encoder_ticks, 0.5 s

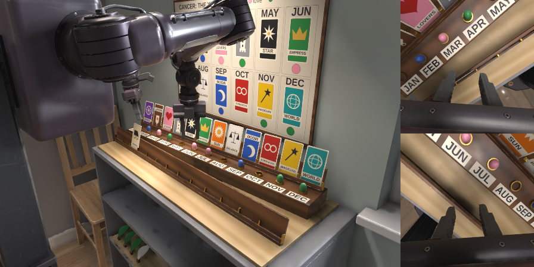R joints 99 9 -111 89 -70 9 -55, 465 7 1052, 1 1 -100, 71 -71 0, 38. L joints 99 70 -110 108 -68 0 -98, 464 319 1063, 13 -12 -98, -71 -71 -1, 38. Torso joints 890. Base. Camera -187 -711 1428, 65 67 -36, 71 -71 -2
3171,2150,781,3059,1256,2146,1423,38,3174,2850,799,3274,1271,2051,929,38,890,0,0,2048

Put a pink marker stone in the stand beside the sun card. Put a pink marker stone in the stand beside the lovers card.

3191,2163,787,3120,1253,2148,1466,38,3182,2888,804,3323,1254,2045,940,38,891,0,0,2048
